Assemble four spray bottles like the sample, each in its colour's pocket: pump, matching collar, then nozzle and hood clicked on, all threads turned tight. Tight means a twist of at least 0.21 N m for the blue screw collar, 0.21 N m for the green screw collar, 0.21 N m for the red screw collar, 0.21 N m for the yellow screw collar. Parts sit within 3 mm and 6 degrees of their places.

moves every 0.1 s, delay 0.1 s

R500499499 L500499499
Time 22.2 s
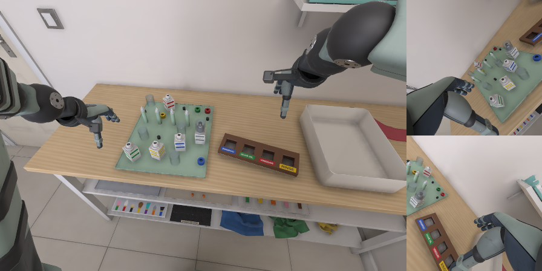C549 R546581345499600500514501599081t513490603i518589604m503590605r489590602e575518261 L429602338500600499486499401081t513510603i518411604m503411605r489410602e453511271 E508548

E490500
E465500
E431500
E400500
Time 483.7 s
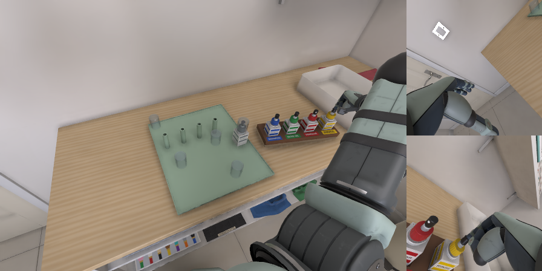C549 R622621385499593536522465591000t518537567i514542605m505537563r492533556e578544313 L373602269501600500554499416081t513510603i518411604m503411605r489410602e435511234 E467548

Ri502490496
hold
Ri501490496
hold
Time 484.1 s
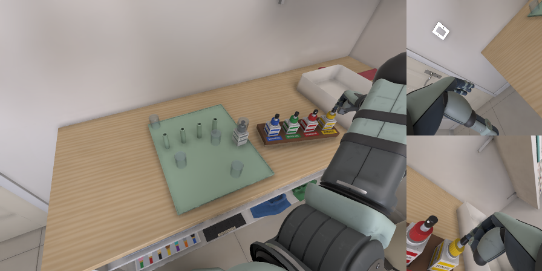C549 R622620386499593536522465591000t518537567i515542605m505537563r492533556e578544313 L373602269501600500554499416081t513510603i518411604m503411605r489410602e435511234 E467548

hold
hold
Ri501490496
hold
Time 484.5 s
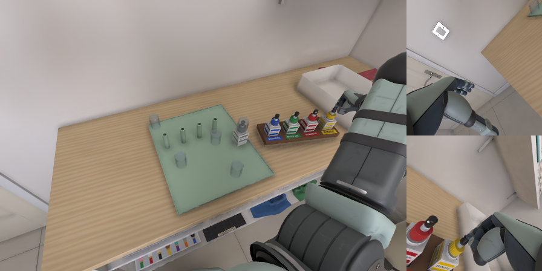C549 R623620386499593536522465591000t518537567i515541605m505537563r492533556e578544313 L373602269501600500554499416081t513510603i518411604m503411605r489410602e435511234 E467548

Ri501490496
hold
hold
hold
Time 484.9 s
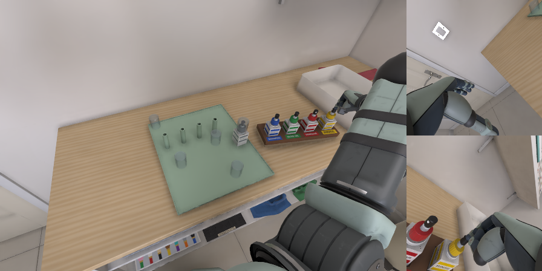C549 R623620386499593536522465591000t518537567i516540605m505537563r492533556e578544313 L373602269501600500554499416081t513510603i518411604m503411605r489410602e435511234 E467548

hold
Ri500492497
hold
hold
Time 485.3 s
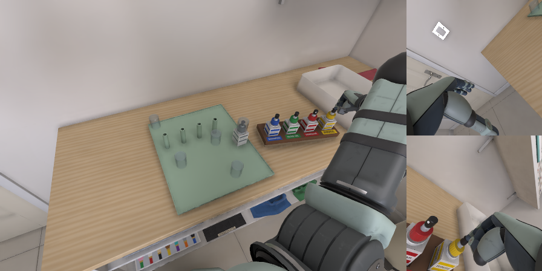C549 R622620386499593536522465591000t518537567i515539604m505537563r492533556e578544313 L373602269501600500554499416081t513510603i518411604m503411605r489410602e435511234 E467548

hold
Ri501492497
hold
Ri501493497
hold
Ri501494497
Ri500494498
